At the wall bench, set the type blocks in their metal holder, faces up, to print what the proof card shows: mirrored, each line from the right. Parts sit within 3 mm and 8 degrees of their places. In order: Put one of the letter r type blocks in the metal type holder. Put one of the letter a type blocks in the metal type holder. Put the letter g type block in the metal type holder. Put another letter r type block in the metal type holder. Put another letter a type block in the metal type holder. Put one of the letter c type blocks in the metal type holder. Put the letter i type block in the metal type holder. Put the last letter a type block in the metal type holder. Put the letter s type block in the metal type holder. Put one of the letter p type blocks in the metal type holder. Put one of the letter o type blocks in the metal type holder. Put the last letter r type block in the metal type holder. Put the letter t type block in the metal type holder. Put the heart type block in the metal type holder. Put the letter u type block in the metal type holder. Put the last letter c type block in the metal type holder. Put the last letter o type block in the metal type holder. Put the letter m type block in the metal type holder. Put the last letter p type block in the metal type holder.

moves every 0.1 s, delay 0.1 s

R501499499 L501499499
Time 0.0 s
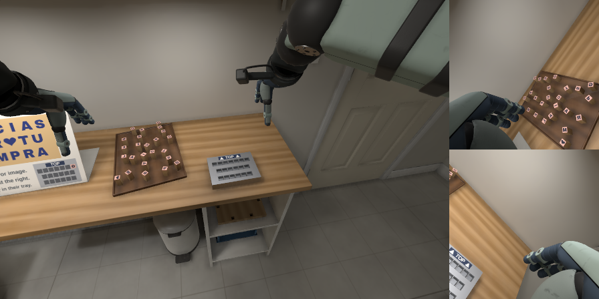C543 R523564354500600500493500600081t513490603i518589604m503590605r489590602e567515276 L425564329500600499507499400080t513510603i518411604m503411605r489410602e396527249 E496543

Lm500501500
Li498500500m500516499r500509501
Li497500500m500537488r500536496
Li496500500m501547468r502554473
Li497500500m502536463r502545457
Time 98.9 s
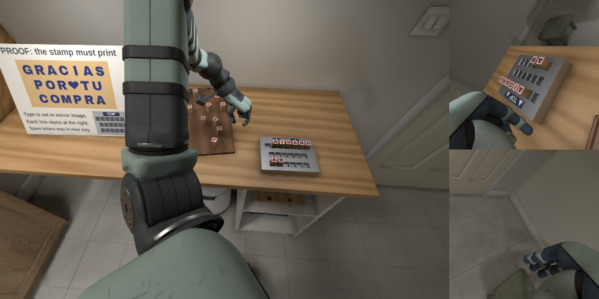C554 R619594207500600500598500521081t513490603i518589604m503590605r489590602e578539141 L509622366501600500409500542012t512478604i513443605m505464562r492466555e476525336 E558554

L483501506500530500500
L483502506500530501500
L482503506500530501500
L483503506500530500500
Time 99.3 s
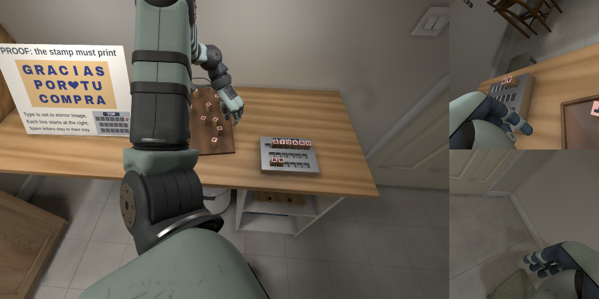C554 R619594207500600500598500521081t513490603i518589604m503590605r489590602e578539141 L502623368500600500436500577012t512478604i513443605m505464562r492466555e477532341 E558554

L483504506500530500500
L484506505501527501500
L487508504501523501500
L491510502500517500500
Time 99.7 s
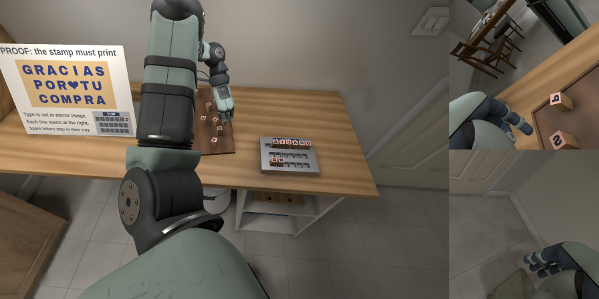C554 R619594207500600500598500521081t513490603i518589604m503590605r489590602e578539140 L496625371500600500467500594012t512478604i513443605m505464562r492466555e479537344 E558554

L494511501500511500500
L496508500500506500500
hold
hold
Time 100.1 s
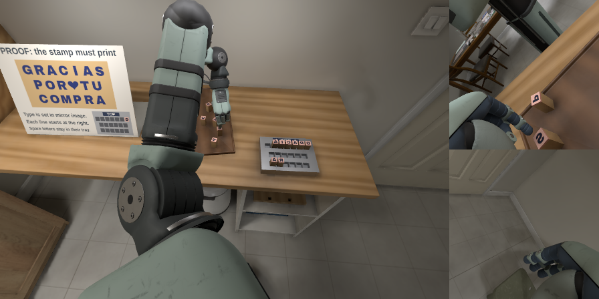C554 R619594207500600500598500521081t513490603i518589604m503590605r489590602e578539140 L494629372500600500481500598012t512478604i513443605m505464562r492466555e482542346 E558554

hold
hold
hold
L500499498
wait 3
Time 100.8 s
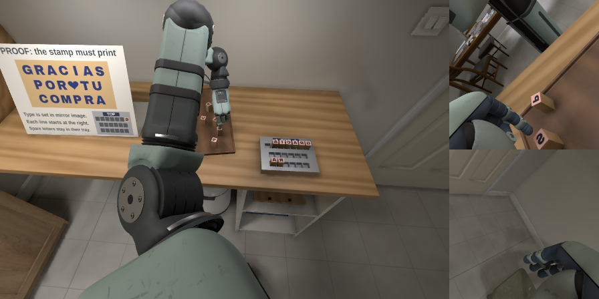C554 R619594207500600500598500521081t513490603i518589604m503590605r489590602e578539141 L494629371500600500481500598012t512478604i513443605m505464562r492466555e483542346 E558554

L500501494t500502500i499499500
L500503490500499500500
L500507492i500499500
L500511496e504504501
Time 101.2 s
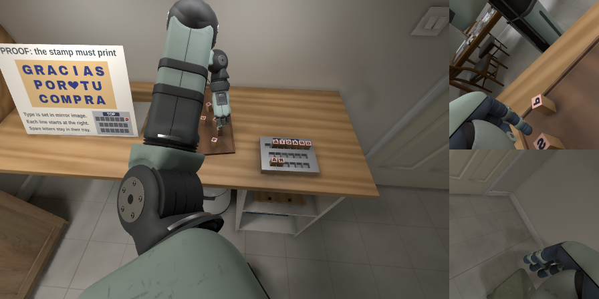C554 R619594207500600500598500521081t513490603i518589604m503590605r489590602e578539141 L494631369500600500480500598014t512479605i512442605m505464562r492466555e485541345 E558554

L499512499e502505501
L499510499
L499505499
hold
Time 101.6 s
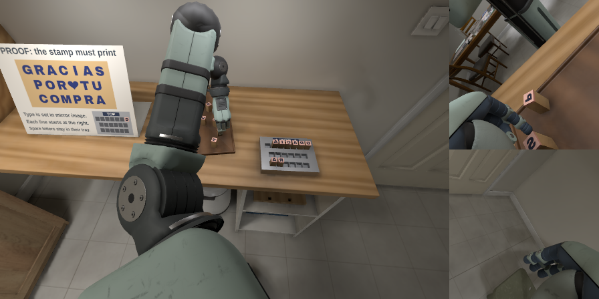C554 R619594207500600500598500521081t513490603i518589604m503590605r489590602e578539140 L494635369500600500480500598014t512479605i513442605m505464562r492466555e486543346 E558554

hold
Lt501498500i500501500
Lt501494500i500505500
Lt500495500
Lt500495500i500505500
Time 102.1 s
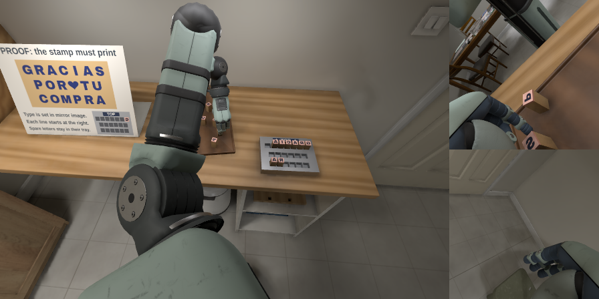C554 R619594207500600500598500521081t513490603i518589604m503590605r489590602e578539141 L494635369500600500480500598008t513475605i513445605m505464562r492466555e486543346 E558554

Lt499496500i500505500
Lt500496500i500505500
Lt500497499i500504499
Lt501491497i501509497m500500498r500500498
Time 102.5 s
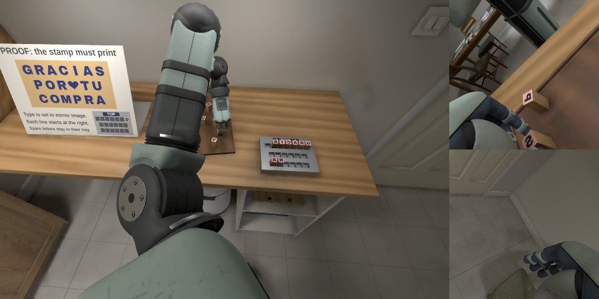C554 R619594207500600500598500521081t513490603i518589604m503590605r489590602e578539141 L494635369500600500480500598006t512474605i513447606m505464562r492466555e486543346 E558554

Lt502486495i503513495m500500497
Li502513495r500500498
L500498499t501485495i502514495m500500497r500500498
L499491499m500500497r500500498
L499481499r500500498
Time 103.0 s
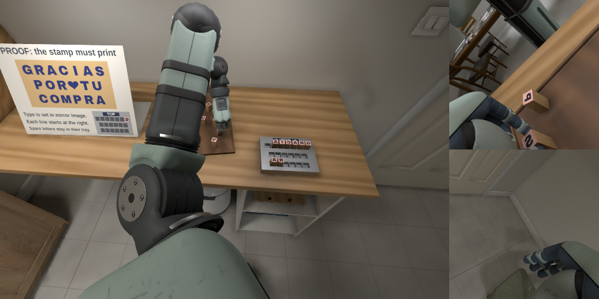C554 R619594207500600500598500521081t513490603i518589604m503590605r489590602e578539140 L494634369500600500480500598004t513473604i513449605m506463559r492466552e486542346 E558554

L499471499
L500466499t502485495m500500497r500500498
L504469500500496501500
L510477500500490500500
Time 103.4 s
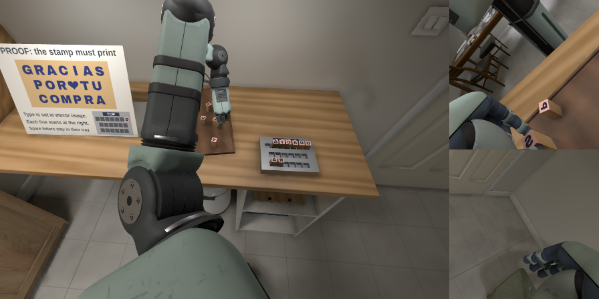C554 R619594207500600500598500521081t513490603i518589604m503590605r489590602e578539141 L494624369500600500480500598004t512473604i513449605m506463556r492466551e483536343 E558554

L516488501500484500500m500499498r500499498
L520496502500478500500
L523499502500474500500
L524499500500471499500
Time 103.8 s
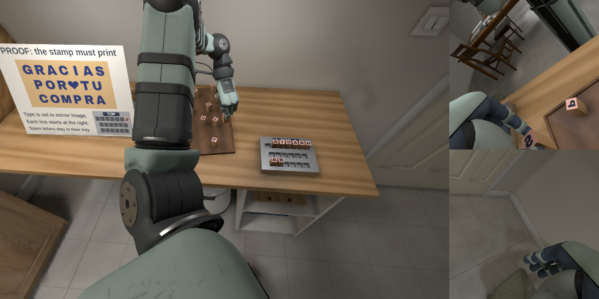C554 R619594207500600500598500521081t513490603i518589604m503590605r489590602e578539141 L502618370499600500455500589005t513473604i513448605m506462553r492465548e477532341 E558554

L524499499500470499500r500499499
L522499498500470500500
L521499498500470500500
L519499497500470500500
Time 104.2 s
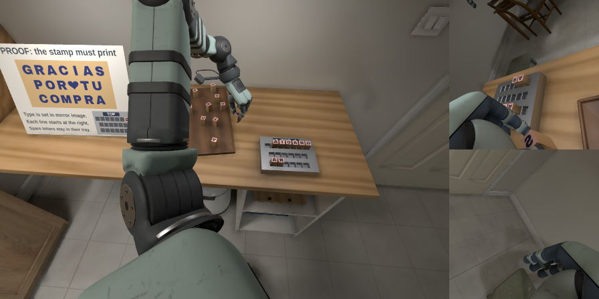C554 R619594207500600500598500521081t513490603i518589604m503590605r489590602e578539141 L512618370499600499422500562005t513473604i513448605m506462553r491464547e476528338 E558554

L518499496501470499500
L517498496501470499500
L515498495500470500500
L515499494500471500500
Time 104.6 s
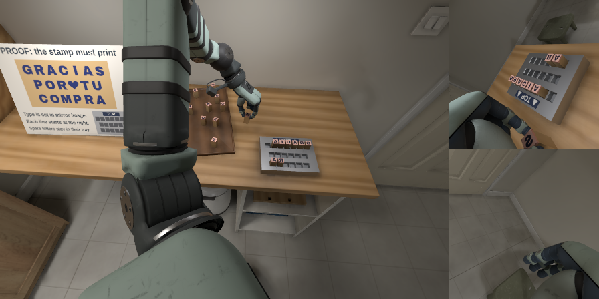C554 R619594207500600500598500521081t513490603i518589604m503590605r489590602e578539141 L518618369500600500404500528005t513473604i513448605m506462553r491464547e476523334 E558554

L514499494500471500500
L513499494500470500500
L513499493501470499500
L512499492501470499500
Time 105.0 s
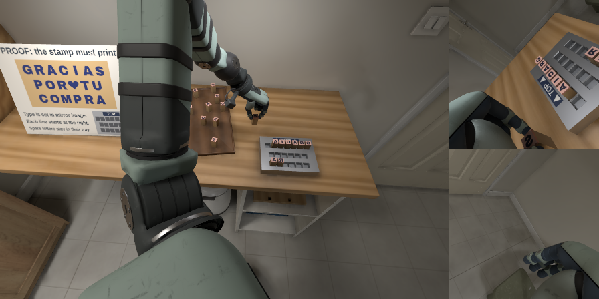C554 R619594207500600500598500521081t513490603i518589604m503590605r489590602e578539141 L525618367499600499401499485005t513473604i513448605m506462553r491464547e479517328 E558554

L511499492500470500500
L510500492500470500500e521490481
L509500491500470500500e526491479
L508499490500470500500
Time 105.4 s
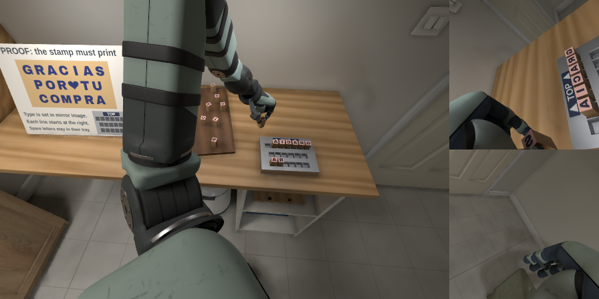C554 R619594207500600500598500521081t513490603i518589604m503590605r489590602e578539141 L530618364500600499417499444005t513473604i513448605m506462553r491464547e487512320 E558554

L508499489500470500500
L508500488500470499500
L507500488500470499500
L505500488500470500500
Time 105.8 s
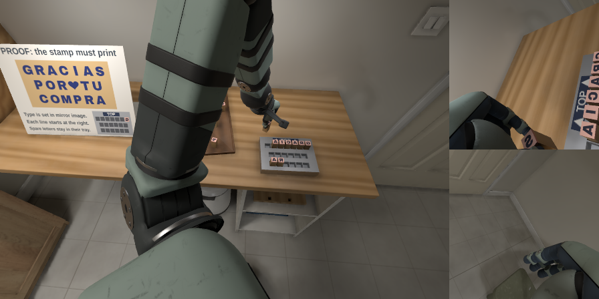C554 R619594207500600500598500521081t513490603i518589604m503590605r489590602e578539141 L533618360500600499448499415005t513473604i513448605m506462553r491464547e501510309 E558554

L503500488500473500500
L502501489500477499500
L500506492499482499500
L500510495500488500500
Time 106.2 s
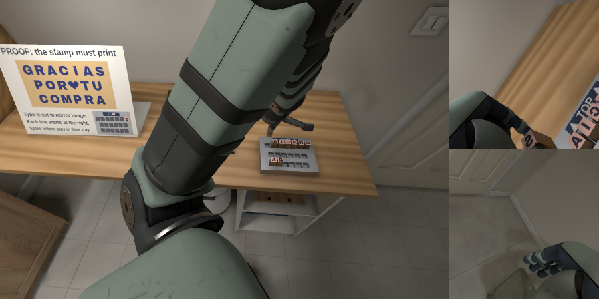C554 R618594207500600500598500521081t513490603i518589604m503590605r489590602e577539141 L535619355500600500487500401005t513473604i513448605m506462553r491464547e515512295 E558554

L500508498500494500500
hold
L498500500
hold
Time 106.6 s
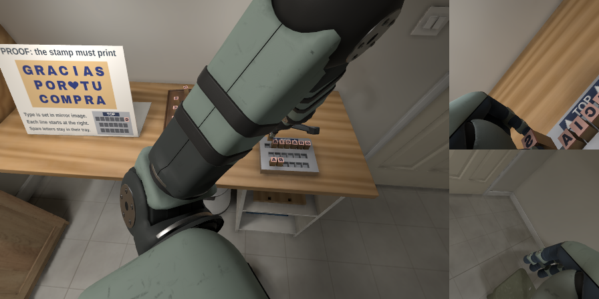C554 R618594207500600500598500521081t513490603i518589604m503590605r489590602e577539141 L535621354500600500495500400005t513473604i513448605m506462553r491464547e518514294 E558554

hold
hold
L499500501
L498501502
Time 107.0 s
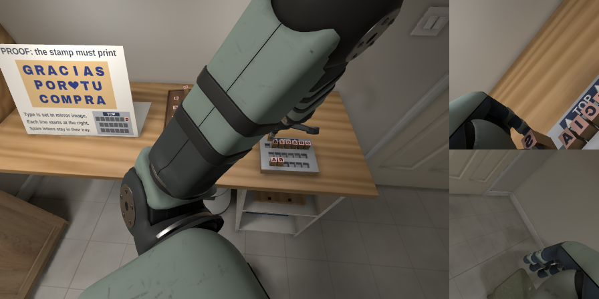C554 R618594207500600500598500521081t513490603i518589604m503590605r489590602e577539141 L535621354500600500495500400005t513473604i513448605m506462553r491464547e518514294 E558554

hold
hold
hold
L499504497503498500500
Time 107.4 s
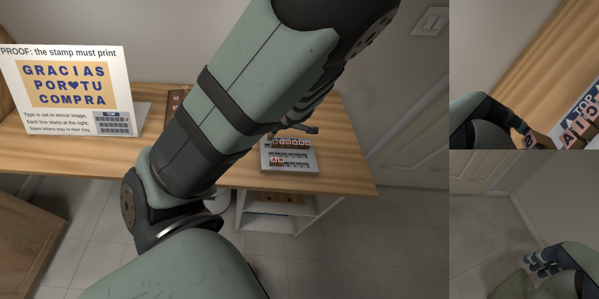C554 R618594207500600500598500521081t513490603i518589604m503590605r489590602e577539141 L535622354500600500495500400005t513473604i513448605m506462553r491464547e518514295 E558554

L499509496505497500500e514510496
L500514496504498500500e512512506
L499517499e510512512
L499515501501500500500e509512510
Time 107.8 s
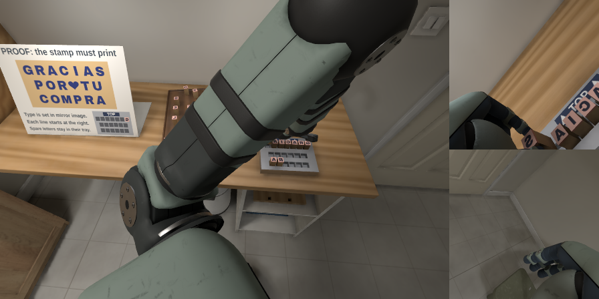C554 R618594207500600500598500521081t513490603i518589604m503590605r489590602e577539141 L535627353500600505498505400005t513473604i513448605m506462553r491464547e523518296 E558554

L498512501e508510506
L498509500
L499508500
L499506500
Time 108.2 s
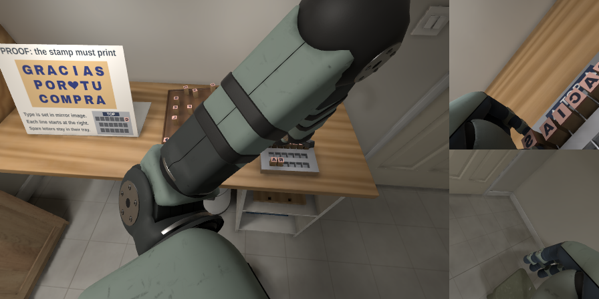C554 R618594207500600500598500521081t513490603i518589604m503590605r489590602e577539141 L535631353500600505498505400005t513473604i513448605m506462553r491464547e526522298 E558554

L499505500
hold
hold
hold
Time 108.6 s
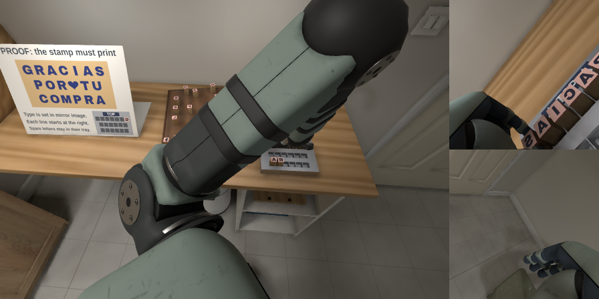C554 R618594207500600500598500521081t513490603i518589604m503590605r489590602e577539141 L535633353500600505498505400005t513473604i513448605m506462553r491464547e527523299 E558554

Lt501493498i501507498
Lt500501500i500501500
Li500499500
hold
Lt500501500i500499500
Li500499500
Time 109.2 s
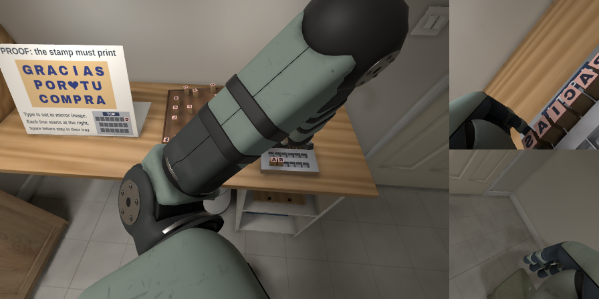C554 R618594207500600500598500521081t513490603i518589604m503590605r489590602e577539141 L535633353500600505498505400008t512475604i513446606m506462553r491464547e527523299 E558554

Lt500503500i500497500
hold
Lm500500502r500501502
Lm500500505r500501504
L499497500r500501504
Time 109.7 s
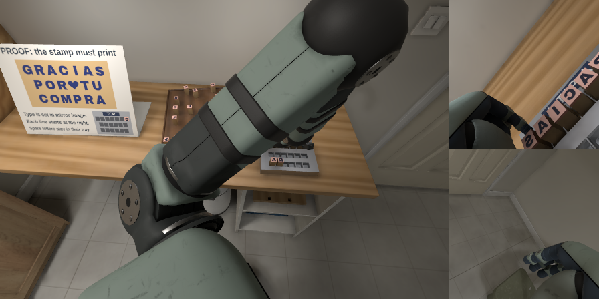C554 R618594207500600500598500521081t513490603i518589604m503590605r489590602e577539141 L535633353500600505498505400012t512477604i513444606m506462554r492465548e527523299 E558554

L499490500m500500503r500501505
L498483500m500500502r500501504
L498478500r500501504
L494478504500499500500m500500502
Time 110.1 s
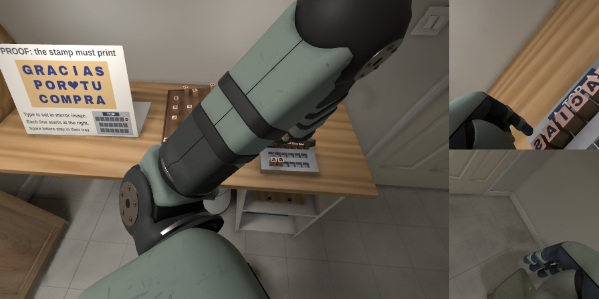C554 R618594207500600500598500521081t513490603i518589604m503590605r489590602e577539141 L535628353500600505498505400012t512477604i513443606m506463558r492466554e524520297 E558554

L489482510499498500500
L480489520499496500500m499500502
L471495530499494500500
L463499538499492500500m500500502
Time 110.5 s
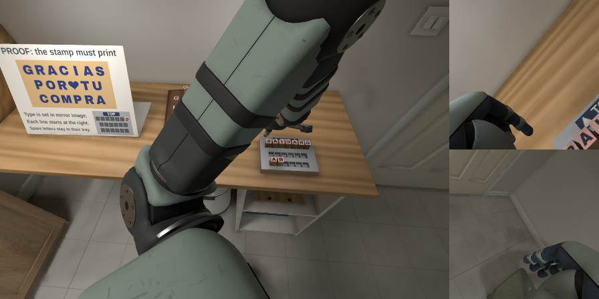C554 R618594207500600500598500521081t513490603i518589604m503590605r489590602e577539141 L530621359499600504502504400012t512477604i513443606m505463560r492466555e517514298 E558554

L458500542499491499500
L456500544500491499500
L454500545500491500500
L454501544499491500500m500501501
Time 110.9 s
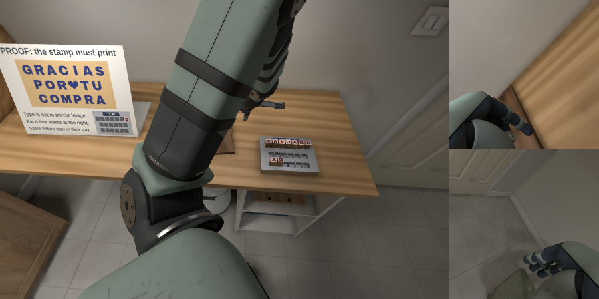C554 R618594207500600500598500521081t513490603i518589604m503590605r489590602e577539141 L510622378500600503516503401012t512477604i513443606m506463562r492466555e506515315 E558554

L455501544499490500500
L455501545500490500500
L455502545500490500500
L455503544499491499500
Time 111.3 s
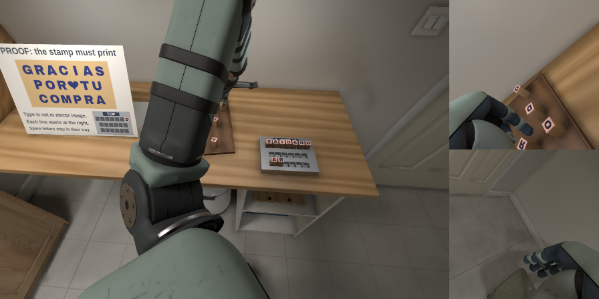C554 R619594207500600500598500521081t513490603i518589604m503590605r489590602e578539141 L494622395499600502529502404011t512477604i513443606m506464563r492466555e498518324 E558554

L455503544499491499500
L457505541500491500500
L462506537500492500500
L470508529500493500500
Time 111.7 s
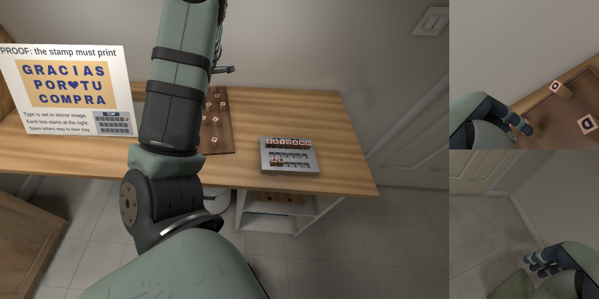C554 R619594207500600500598500521081t513490603i518589604m503590605r489590602e578539140 L476625412500600500541500409011t512477604i513443606m506464563r492466555e489527336 E558554

L479511520500495500500
L488510511
hold
L499500499
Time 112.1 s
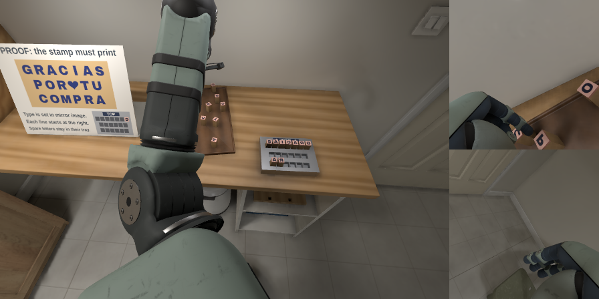C554 R619594207500600500598500521081t513490603i518589604m503590605r489590602e578539140 L468629420500600499546499411011t512477604i513443606m506464563r492466555e484535342 E558554

hold
hold
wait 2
L501499499
hold
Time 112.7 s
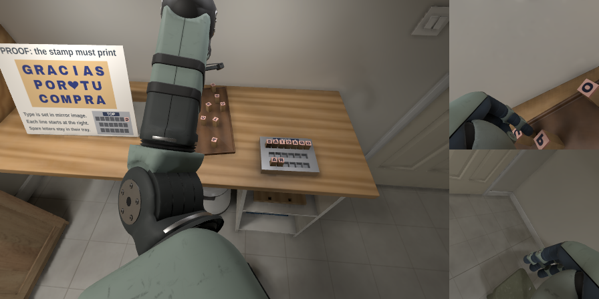C554 R619594207500600500598500521081t513490603i518589604m503590605r489590602e578539140 L468629420500600500546500411011t512477604i513443606m506464563r492466555e484535342 E558554

hold
hold
L498500502t501502500i500498500
L496503505501499499500
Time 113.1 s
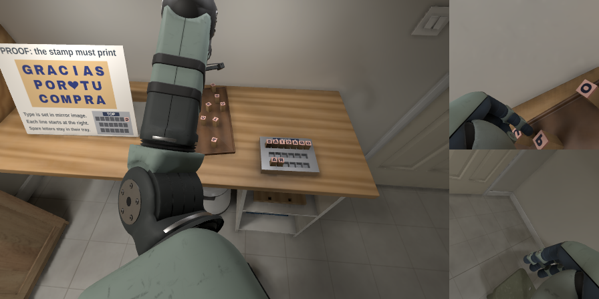C554 R619594207500600500598500521081t513490603i518589604m503590605r489590602e578539141 L468629420500600500546500411011t512478604i513443606m506464563r492466555e485535342 E558554

L496508504t500502500
L498512501
L499512499
L500509499
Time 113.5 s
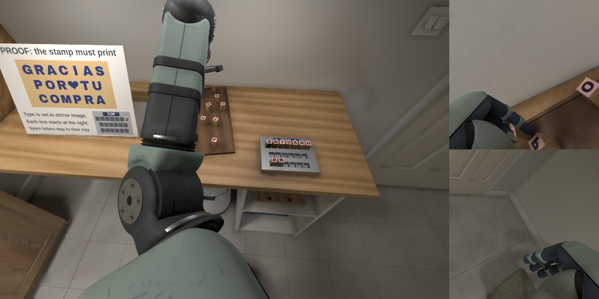C554 R619594207500600500598500521081t513490603i518589604m503590605r489590602e578539140 L467633421501600500547500412014t513480604i513441606m506464563r492466555e484538344 E558554

L500504499
hold
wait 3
Lt500496500i500504500
Lt500495500i500506500
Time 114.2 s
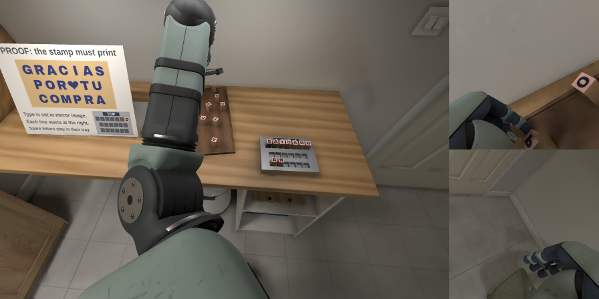C554 R619594207500600500598500521081t513490603i518589604m503590605r489590602e578539141 L467635422501600500547500412014t513480604i513441606m506464563r492466555e484540345 E558554

Lt500495500i500506500
Lt500496500i500506500
Lt500496500i501506500
Lt500498499i500504499
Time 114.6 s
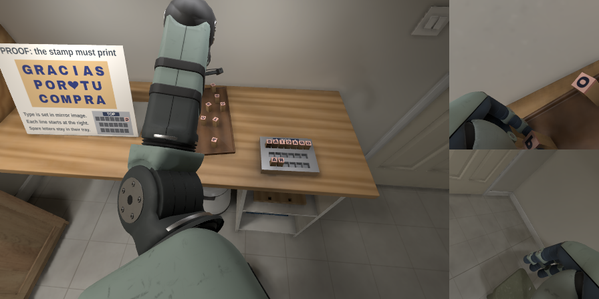C554 R619594207500600500598500521081t513490603i518589604m503590605r489590602e578539141 L467635422501600500547500412007t513475605i513447606m506464563r492466555e484540345 E558554

Lt500493498i501508497m500500498r500500499
Lt501488496i502513495m500500497r500500497
L500495499t501485495i502513495
L500487499i502513495m500500497
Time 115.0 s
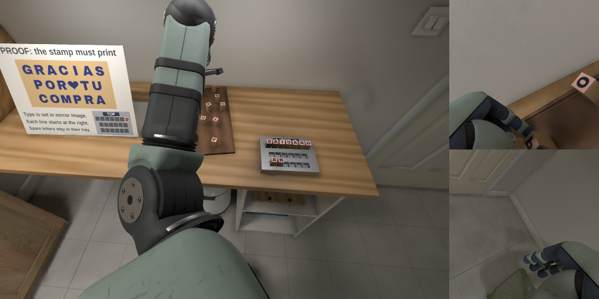C554 R619594207500600500598500521081t513490603i518589604m503590605r489590602e578539140 L467635421501600500547500412005t513474604i513450605m506464561r492466554e484540345 E558554

L499476499i502514495m500500497r500500498
L499467498r500500498
L503465495500502500500t502486496m500500497r500500498
L511471489500507501500
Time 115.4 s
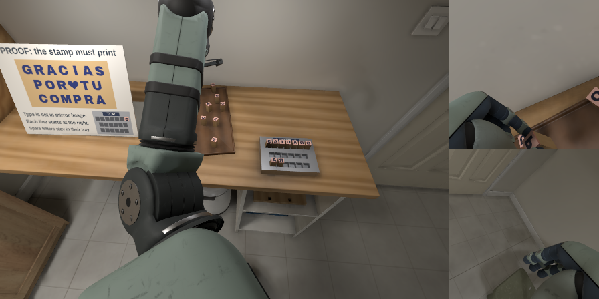C554 R619594207500600500598500521081t513490603i518589604m503590605r489590602e578539140 L468623421501600500546500411005t513474604i513449605m506464557r492466551e484532340 E558554

L521481481500514501500m500500497r500500498
L531491473500520500500
L540497466499525500500
L546499461499528500500m500499498r500499498
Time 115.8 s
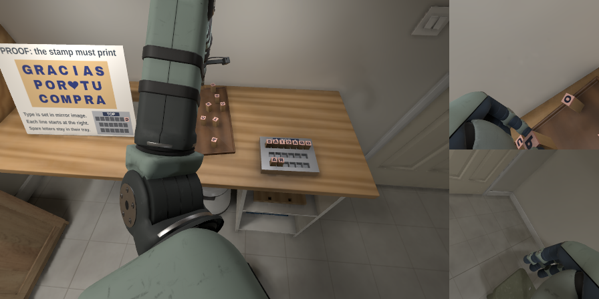C554 R619594207500600500598500521081t513490603i518589604m503590605r489590602e578539141 L480618411500600500520500402004t513474604i513449605m506463554r492466549e486523333 E558554

L549499458500530500500
L549500457500531500500
L549500458500532500500
L549499458500532500500r500499499
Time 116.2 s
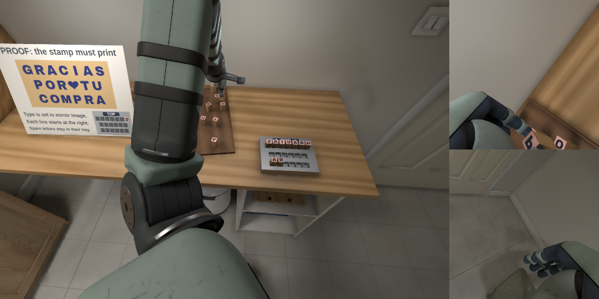C554 R619594207500600500598500521081t513490603i518589604m503590605r489590602e578539141 L498618396500600500482500402005t513474604i513449605m506462553r492465548e488517327 E558554

L548499458500531500500
L549500458499531500500
L549500458499531500500
L549500458500531500500
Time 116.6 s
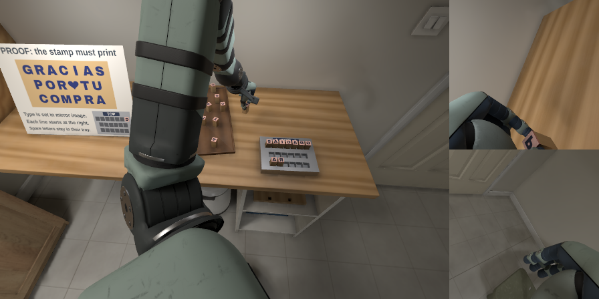C554 R619594207500600500598500521081t513490603i518589604m503590605r489590602e578539141 L522618377499600500436500424005t513474604i513449605m506462553r492464547e492513321 E558554

L549500458500531500500
L549500458499531500500
L549499459499531499500
L549499459500532499500
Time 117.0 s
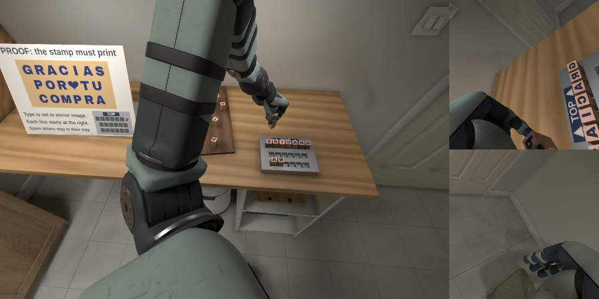C554 R619594207500600500598500521081t513490603i518589604m503590605r489590602e578539141 L541618362499600500411499454005t513474604i513449605m506462553r492464547e496513319 E558554

L546499461500530500500
L541500464500526500500
L532503471500521500500
L522508480500515500500
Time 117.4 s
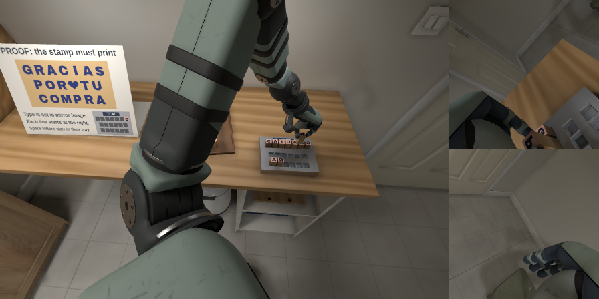C554 R618594207500600500598500521081t513490603i518589604m503590605r489590602e577539141 L560618346499600501400499494005t513474604i513449605m506462553r492464547e504515317 E558554

L512509489499508499500
L504505496499503499500
hold
hold
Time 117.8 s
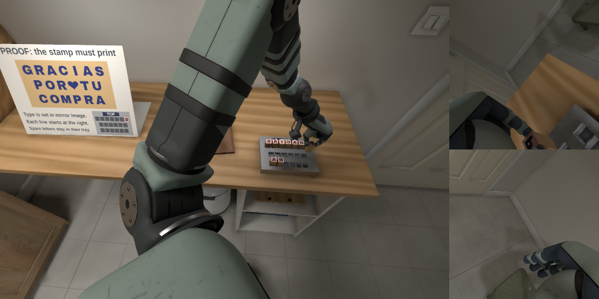C554 R618594207500600500598500521081t513490603i518589604m503590605r489590602e577539141 L565621342500600500400500505005t513474604i513449605m506462553r492464547e508519318 E558554

hold
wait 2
L498500501
hold
hold
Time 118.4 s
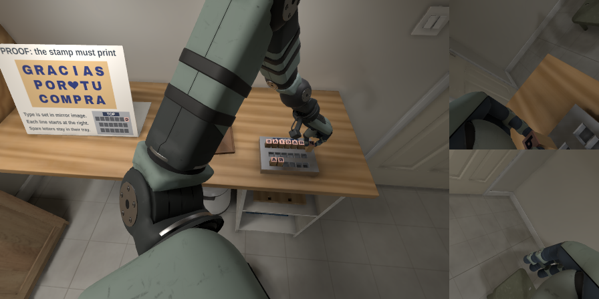C554 R618594207500600500598500521081t513490603i518589604m503590605r489590602e577539141 L564621343500600500400500504005t513474604i513449605m506462553r492464547e508519318 E558554

hold
L498504501499500499500
L497509501497500498500
L497514501
L498517501
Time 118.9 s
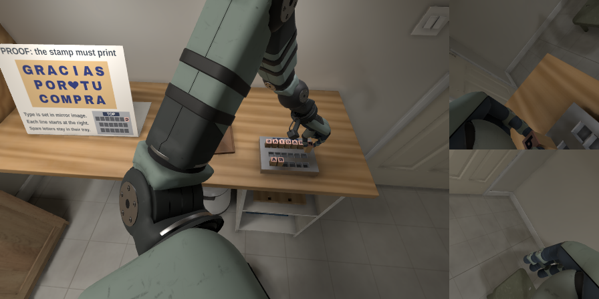C554 R618594207500600500598500521081t513490603i518589604m503590605r489590602e577539141 L564623343501600498400501505005t513474604i513449605m506462553r492464547e508520320 E558554

L499515500
L500511499
L500509499
L499508500
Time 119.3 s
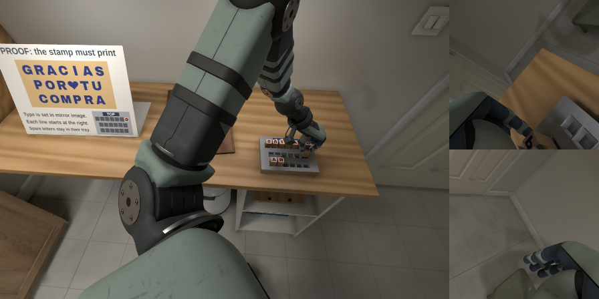C554 R618594207500600500598500521081t513490603i518589604m503590605r489590602e577539141 L564629343501600497400501505005t513474604i513449605m506462553r492464547e510524323 E558554

L498507500
L498505500
hold
hold
